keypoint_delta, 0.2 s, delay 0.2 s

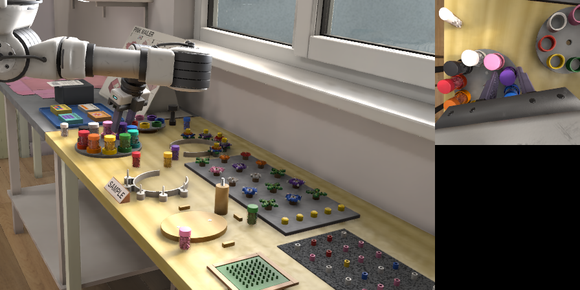R -255 443 1507, -27 94 21, 62 0 79, 39. Base. Camera 488, 2 31 95, 100 -5 0

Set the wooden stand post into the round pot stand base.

R502473498503501497503502497 B500500500
